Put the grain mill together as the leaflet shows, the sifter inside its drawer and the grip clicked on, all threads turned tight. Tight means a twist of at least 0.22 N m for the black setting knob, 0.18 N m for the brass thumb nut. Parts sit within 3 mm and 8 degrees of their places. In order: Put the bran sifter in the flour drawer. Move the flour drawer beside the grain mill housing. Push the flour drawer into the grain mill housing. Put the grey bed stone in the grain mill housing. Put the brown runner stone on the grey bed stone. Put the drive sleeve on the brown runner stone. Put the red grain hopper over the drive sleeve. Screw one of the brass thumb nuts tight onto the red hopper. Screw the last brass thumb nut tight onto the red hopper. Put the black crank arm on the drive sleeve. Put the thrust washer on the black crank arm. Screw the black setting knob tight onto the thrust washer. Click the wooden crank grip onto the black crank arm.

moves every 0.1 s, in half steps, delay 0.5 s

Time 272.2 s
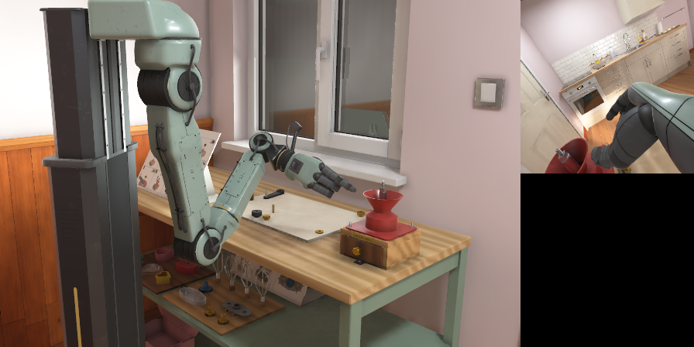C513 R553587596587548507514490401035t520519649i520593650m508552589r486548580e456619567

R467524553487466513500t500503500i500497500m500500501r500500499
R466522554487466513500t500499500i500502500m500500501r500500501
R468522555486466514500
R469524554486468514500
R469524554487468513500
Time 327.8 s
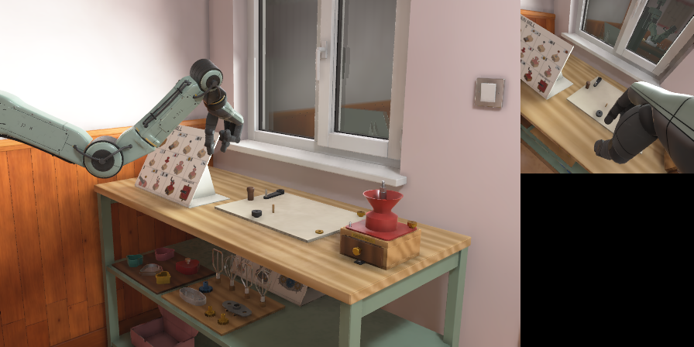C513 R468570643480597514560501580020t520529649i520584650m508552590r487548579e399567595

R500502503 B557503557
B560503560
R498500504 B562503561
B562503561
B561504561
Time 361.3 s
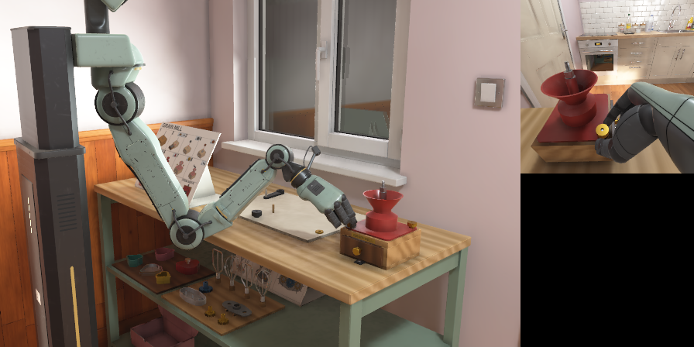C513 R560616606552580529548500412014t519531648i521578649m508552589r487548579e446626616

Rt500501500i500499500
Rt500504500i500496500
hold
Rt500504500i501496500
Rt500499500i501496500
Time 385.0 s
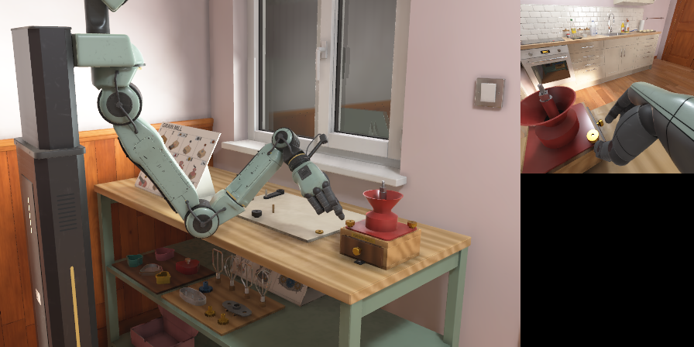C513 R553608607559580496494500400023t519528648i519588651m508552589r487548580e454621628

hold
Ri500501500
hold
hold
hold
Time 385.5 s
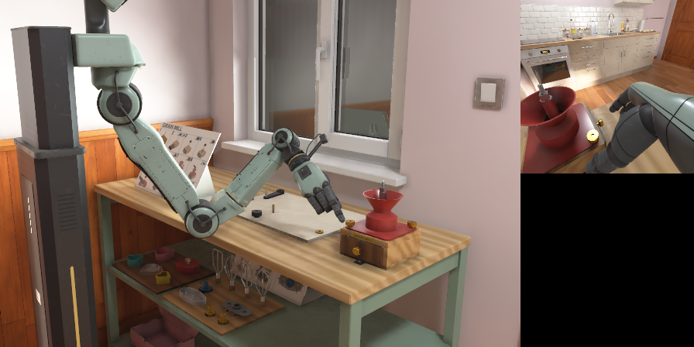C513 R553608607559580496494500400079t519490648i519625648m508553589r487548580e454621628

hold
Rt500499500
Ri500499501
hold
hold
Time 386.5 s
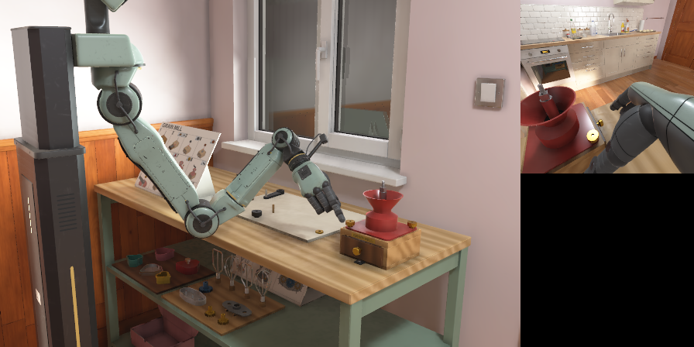C513 R553608608559580496495499400082t519487647i519623649m508553589r487548580e454621628

R501462554488464497500t500510500i500491500
R500464551486464497500t500510500i500490500
R498466549486466497500t500509498i500489495
R499470547488464497500t500510491i500489489
R499472545489464495500t502511484i502491485
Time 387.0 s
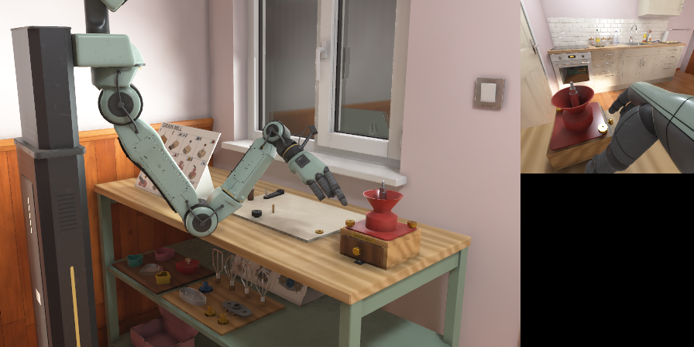C513 R553599621560580504520490403063t519500649i519612650m508553589r487548580e452622632

R498474541489464495500t502509483i502492486
R499474539489464495500t501506489i502492492
R497476536489466495500t501506495i501496496
R495478536489466495500i501497499
R496482534489464495500
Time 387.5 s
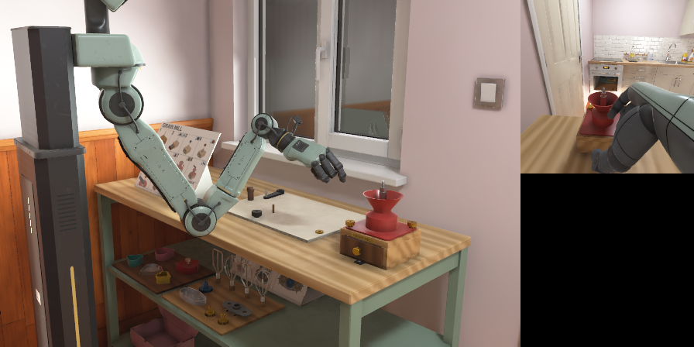C513 R553590635560579514551477417036t520518640i520593639m508553589r487548580e450622634

R497484530489464493500i500499500
R495486528489464493500t500499500
R493488527489464493500t500502500i500498500m500500499r500500499
R493492527489464493500t500501500i500499500m500500501r500500501
R493494527489464495500t500502500i500499500m499500500r500501500
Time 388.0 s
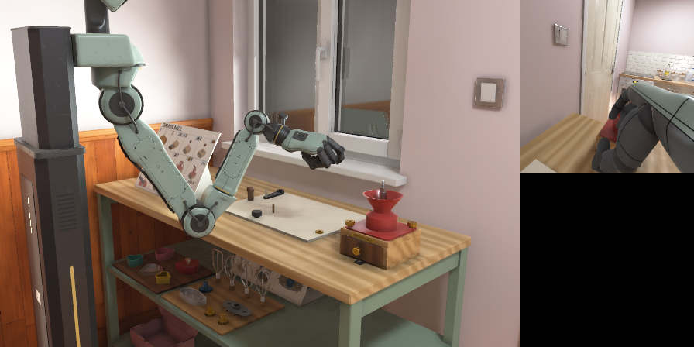C513 R551583646556579524574466442024t522526629i523586630m508553589r487548580e450623632

R492496523491466494500t500500501i500501500m500500501r500500501
R492498523491466494500t500500501
R490502524489464493500t500499500
R490502524489464493500t500500499
R490504524491464494500
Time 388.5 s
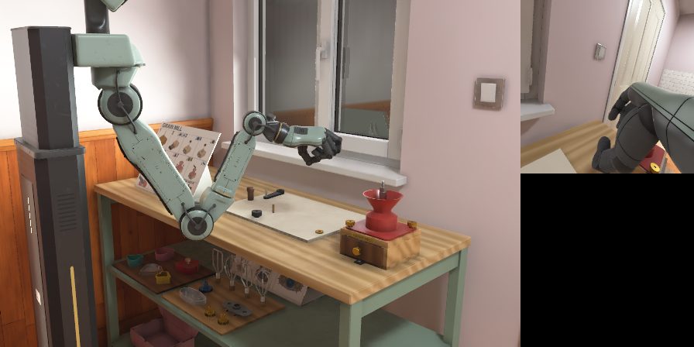C513 R549580655550579535586455478021t522528629i523584630m508552590r487549580e450623629

R489506526491464494500
R489510526491464494500
R489512528489466493500
R488512530489466493500
R486514532489464493500
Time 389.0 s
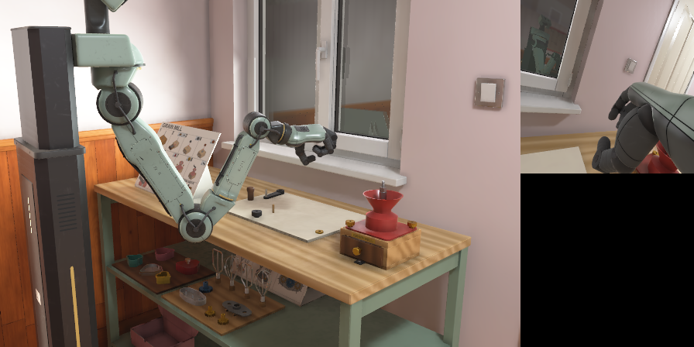C513 R546581661543580541586449509022t522528628i523585630m508553590r487548580e450624624

R486516532489464495500
R485516533491464496500
R484518537491464494500
R484520539489466493500
R485522542489466493500
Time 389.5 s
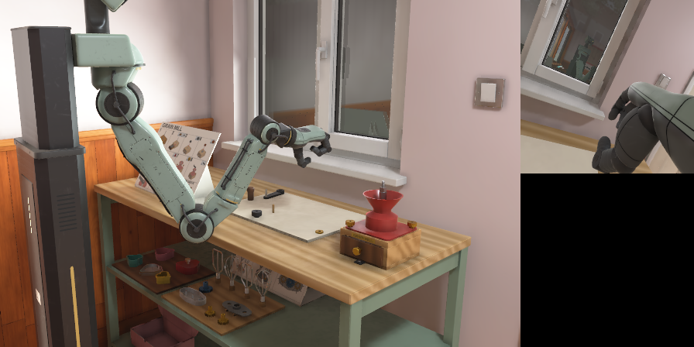C513 R542584670534582546573446541022t522528628i523585630m508553590r487548580e452623622

R485522544489464495500
R482522547489464495500
R482524549489466493500
R483524551489466493500
R483526551487466493500
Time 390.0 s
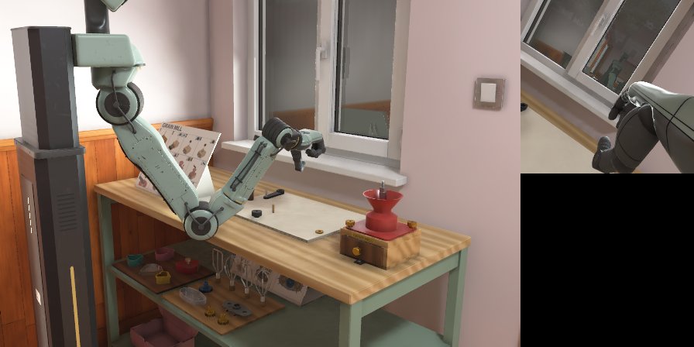C513 R538589680524585547551448568022t522528628i523585630m508553590r487548580e455621624

R482528555487466493500
R482528557487464495500
R479528559487464495500
R479528559487466493500
R481530561489468493500
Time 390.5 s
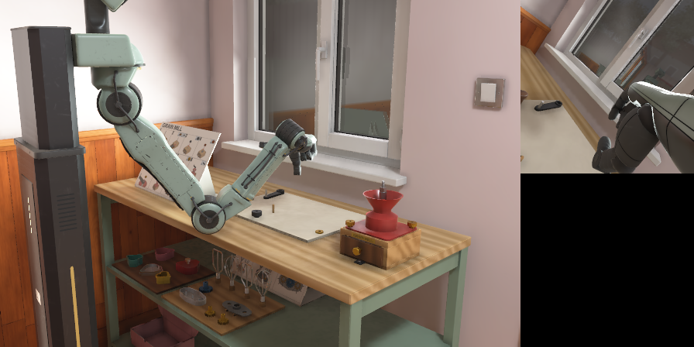C513 R532597695514589543518455588022t522528628i523585630m508553590r487548580e460617629

R480530563487466495500
R480532563487466495500
R480534565487466493500
R479534567487466493500
R479532567487466493500
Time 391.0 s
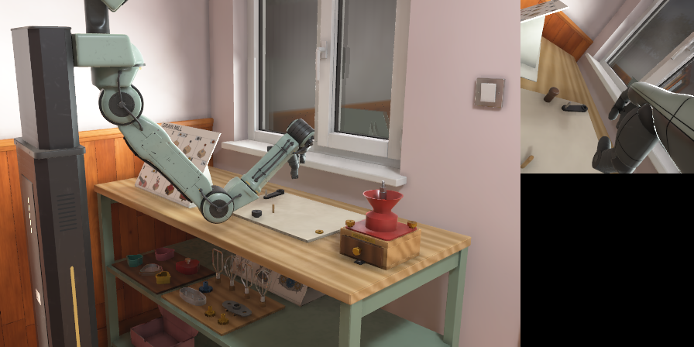C513 R526605710507593536488465593022t522528628i523585630m508553590r487548580e465611639

R479534567487466493500
R479536567487468493500
R479536569487468493500
R479536567487468493500
R481534559487470493500
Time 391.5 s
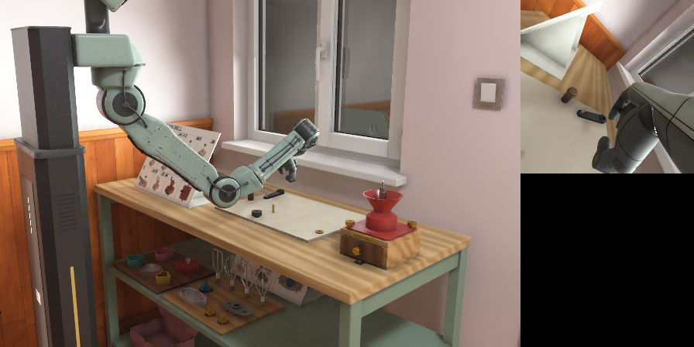C513 R520616730503597524453480586022t522528628i523585630m508553590r487548580e468603653

R483530551489474493500
R486522540493480494500
R489514528495486495500
R494508515
R499502504
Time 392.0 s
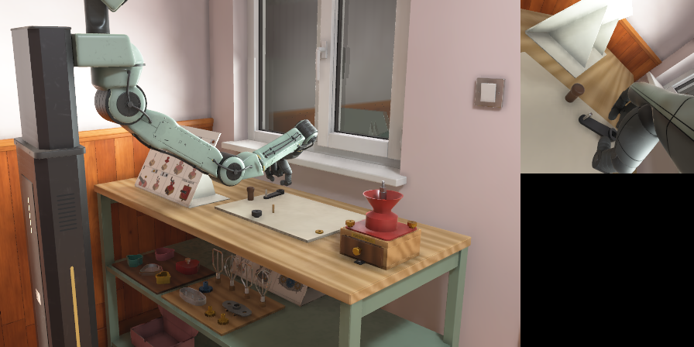C513 R514626747503599512428494569022t522528628i523585630m508553590r487548580e471588669

hold
hold
R500522500
R500544500
R500548500
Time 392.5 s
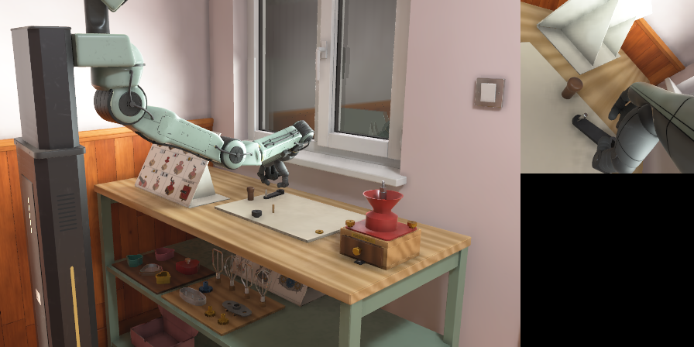C513 R512629752505599509422498562022t522528628i523585630m508553590r487548580e471581676

R502536500
R500520500
hold
hold
Rt500503501i500497501
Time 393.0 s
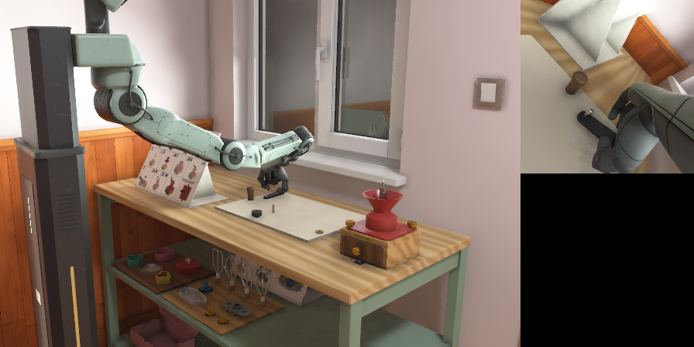C513 R512637752505599510422498563022t522528628i523585630m508553590r487548580e471581676

Rt500505501i500496501
Rt500504500
Rt500503500i501495500
Ri501495500
Rt500502500
Rt500502500i500496501
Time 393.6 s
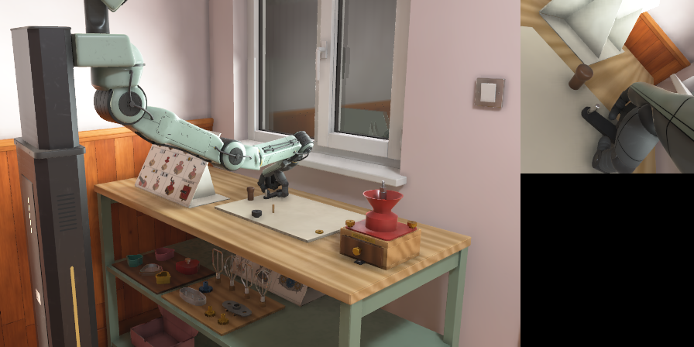C513 R512639752505599510422497563020t522529629i523584630m508553590r487548580e471582676

Rt500503500i500500501
Rt500501499i500498499m500500499r500500499
Rt501507497i501493497m500500496r500500497
Rt501513494i502487494r500500496
Rt502514494i503486494m500500496r500500496
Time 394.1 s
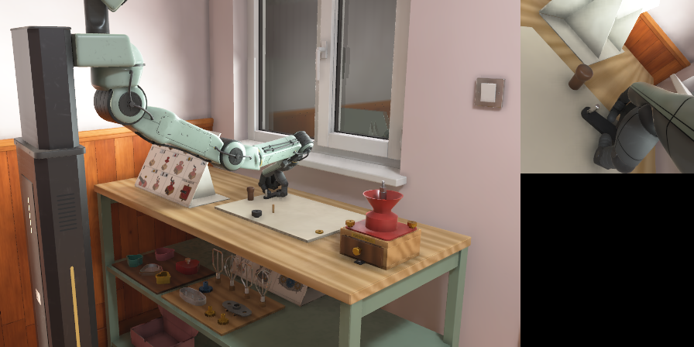C513 R512639752505599510422497563011t522534629i524577630m508553590r487548580e471582676

Rt502515494i503485494m500500496r500500496
Rm500500496r500500497
Ri502484493m500500496r500500497
Rt501515493m500500496r500501497
hold
R502494499m500500497r500501497
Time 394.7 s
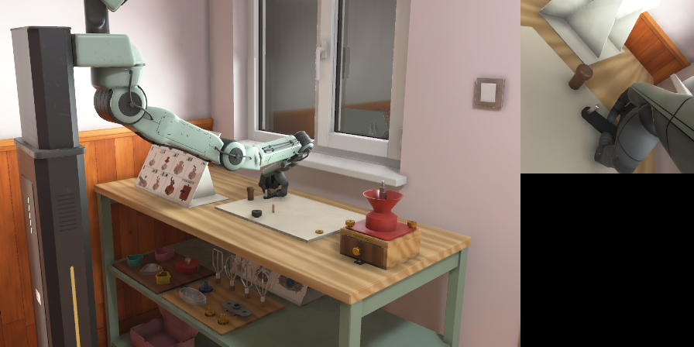C513 R512639752505599510422498563010t523535628i524577630m508553584r487548575e471582676

R503474497
R510452484502506500500t501514494i503486494m500501497r500501497
R518442461503514503500t501512494i502488494
R529442441505520503500t501510495i502490495m500501498r500502499
R539444427503526503500t501512495i502488494
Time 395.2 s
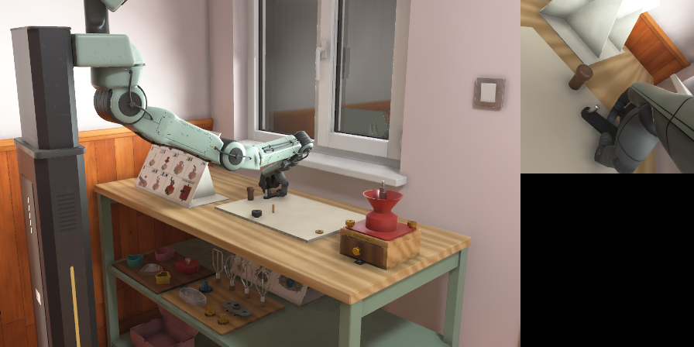C513 R512638752505599510422498563010t523535629i523576630m508553579r487549570e471582676

R543450418503530503500t501514494i503487493
R546458415504534501500t501515493i502485492
R547464411502536500500t501516493i502485492
R547468409500536502500t501517492i502484492
R547472409500536502500
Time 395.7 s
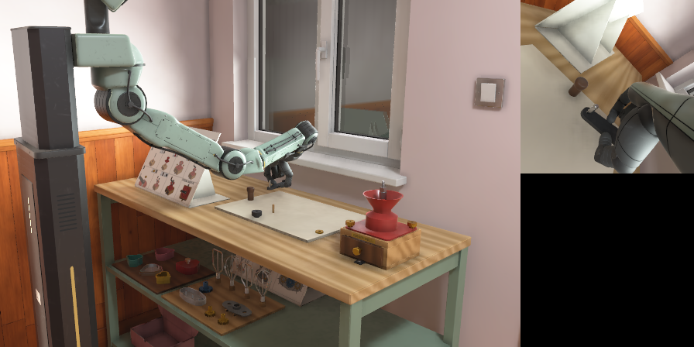C513 R519624740505599512432494573011t523535629i524576631m508554575r487552568e472590667

R547474411498536500500
R547472409498536500500
R547470409498534500500
R547470409498534500500
R545468410498534500500
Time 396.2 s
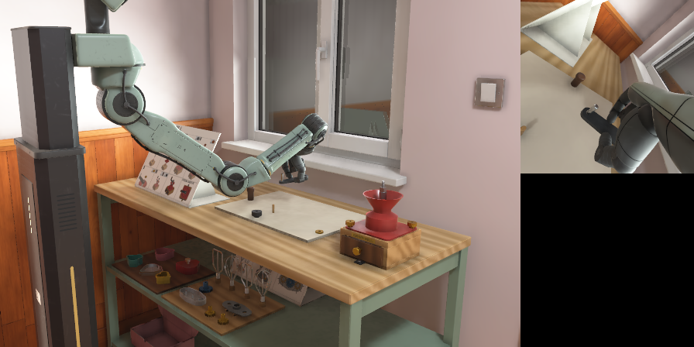C513 R533613713509599512464492593011t522535629i523576631m508554575r487552568e474598651

R545464410498534500500
R543462412498532500500
R541460411498530501500
R541458409498530501500
R541456411498530500500
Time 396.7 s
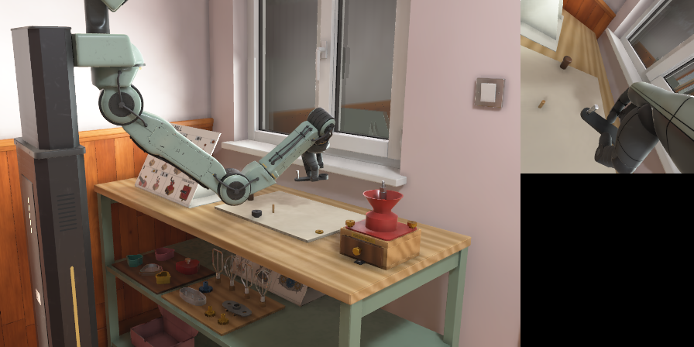C513 R546606690512599508494493600011t522535629i523576631m508554575r487552568e477600638

R540456413498530501500
R538456413498530501500
R537456410498530501500
R537456408498530500500
R535456408498530500500
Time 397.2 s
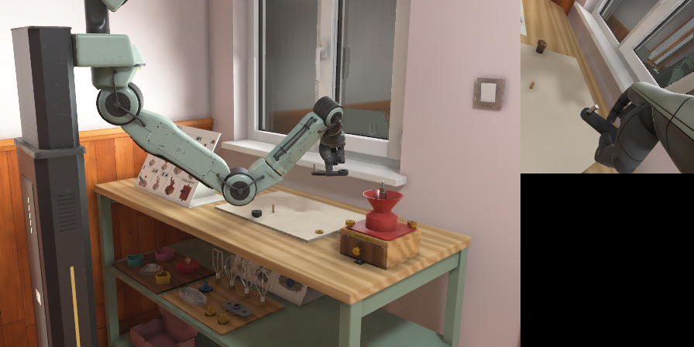C513 R558595665513599503524494597011t522535629i523576631m508554575r487552568e483595626

R533462407498530501500
R534470405498532501500
R531482407498532501500
R525500416498530500500
R517516432498526500500
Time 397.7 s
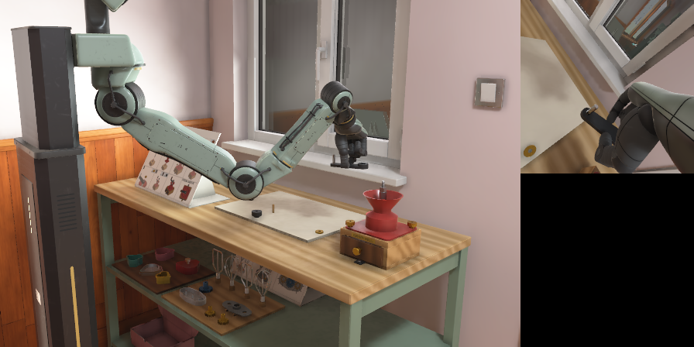C513 R569583640512599498551495586011t522535629i523576631m508554575r487552568e489587614

R508528459498516500500
R503530480498508500500
R501518494
hold
hold
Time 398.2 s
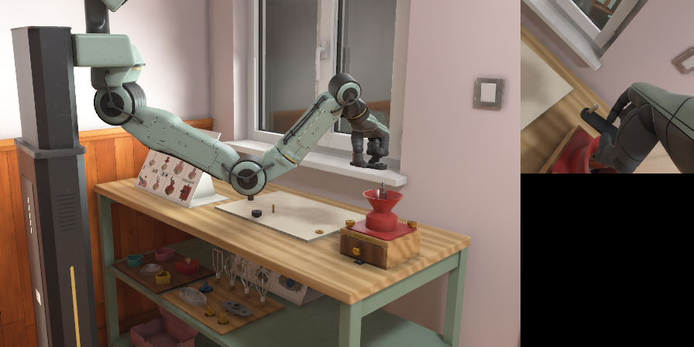C513 R576581616509599495573497568011t522535629i523576631m508554575r487552568e490583604

hold
hold
R498508501501500502500
R496518501503500505500
R498522501503500505500
R500518502
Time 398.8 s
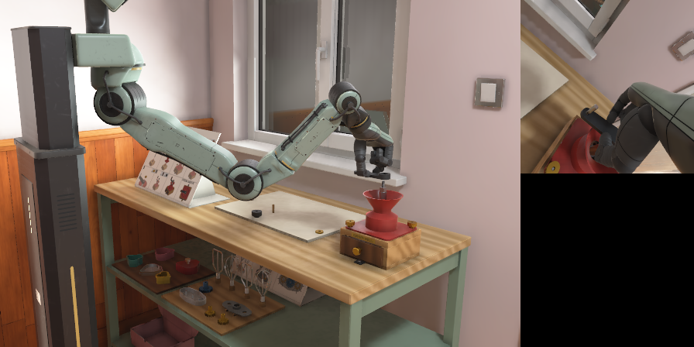C513 R577585613509599494575498566011t522535629i523576631m508554575r487552568e489585604

R498512501
R498506500
R500502500
R500502498
hold
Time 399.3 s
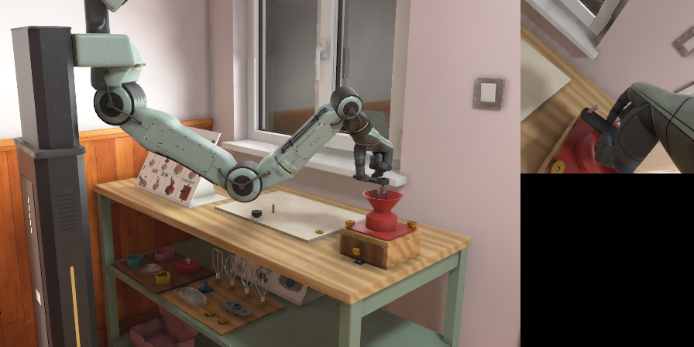C513 R577590614506600495575499566011t522535629i523576631m508554575r487552568e488587603

R500500498
hold
R501498502
hold
R500500502
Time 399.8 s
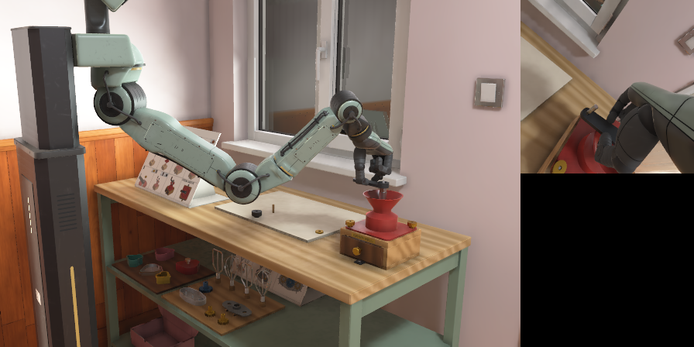C513 R576591613506600495575499566011t522535629i523576631m508554575r487552568e487588603

R498500501
R496500501
R498500500
R499500498
R500500498
hold
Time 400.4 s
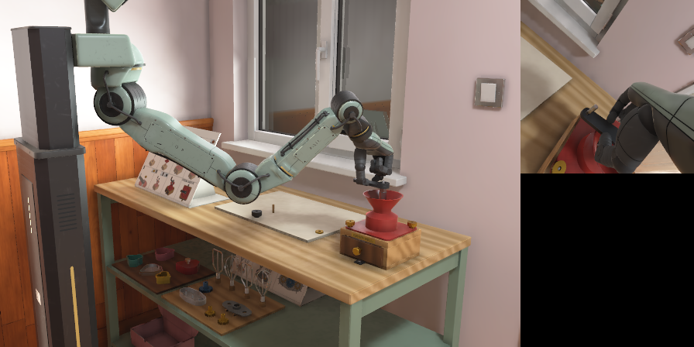C513 R577592614506600495575499566011t522535629i523576631m508554575r487552568e487588604

R500500500i503483491
R500500502
hold
hold
hold
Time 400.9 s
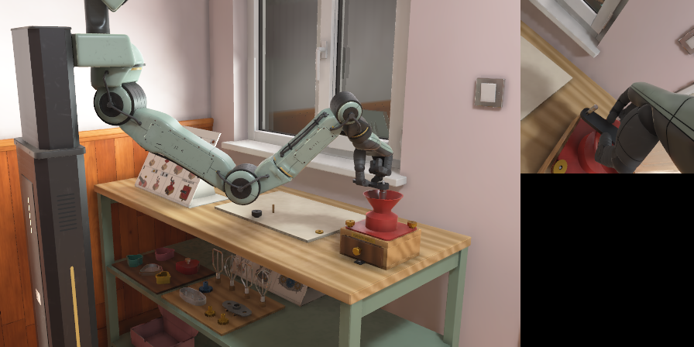C513 R577592613506600495575499566011t522535629i523576631m508554575r487552568e487588603

R498500500500498500500
R497502497502498500500
R498502500
R500502500
R500504500500498502500
R496504499500494500500
R496502499500492500500
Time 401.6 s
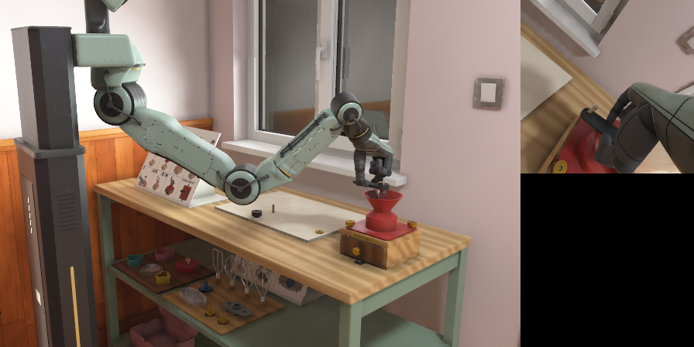C513 R576593613506600495575499566011t522535629i523576631m508554575r487552568e487588603

R499504498500492500500
R499502498500492500500
R498502500500494500500
R498502500
hold
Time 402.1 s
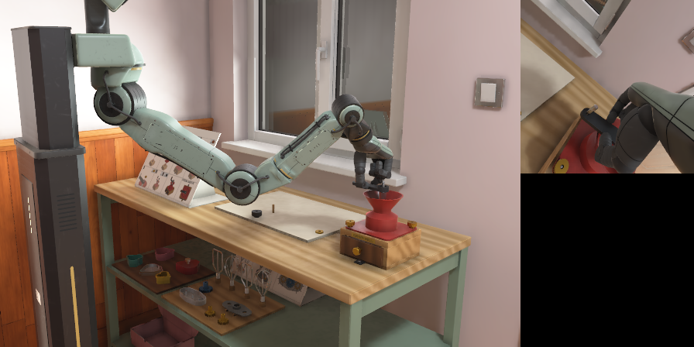C513 R576594613505600496572499569011t522535629i523576631m508554575r487552568e487588603

hold
Rt501513495i503487494
Rt500504498i501495498
Rt500499500i500501500
hold
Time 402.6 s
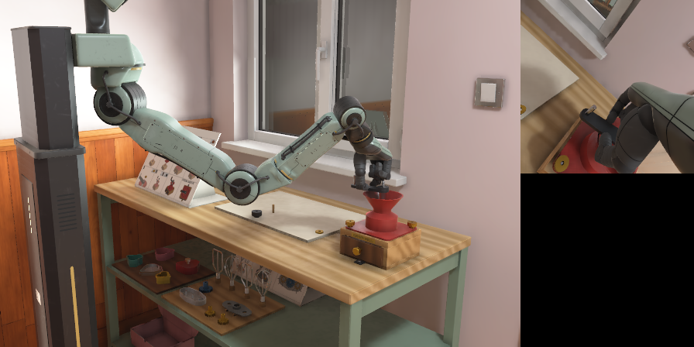C513 R576595613506600496569499572011t522535629i523576631m508554575r487552568e487588602

Rt500498500
Ri500501500
Rt500497500i499503500
R500500500t500494500i499508499m500499504r500499503
Rt500496500m500498508r500499506
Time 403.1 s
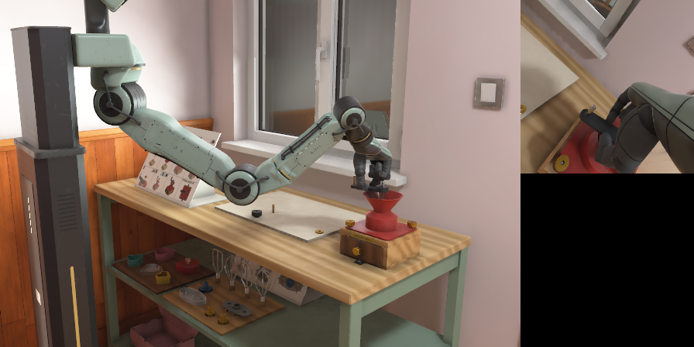C513 R576595613506600496569499572012t522534629i524577631m508554575r487552568e487588602

Ri500504500m500499510r500499506
Ri500500501m500500508r500499506
Ri500499500m500500506r500498505
Rr500498505
hold
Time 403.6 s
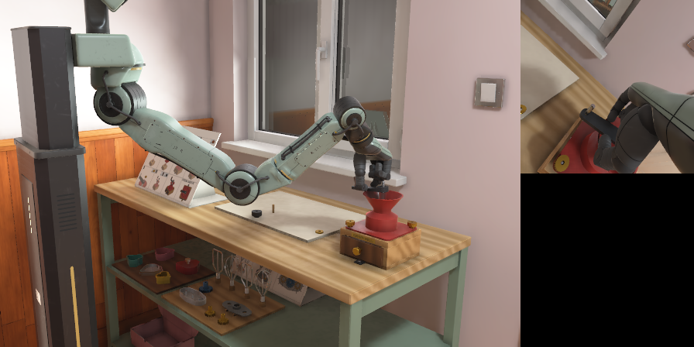C513 R576595613506600496569499572020t522529629i523583631m508553578r487551569e487588602

hold
R500472500m500500501
R501444502500504500500
R505432512501514502500
R508438527501526504500
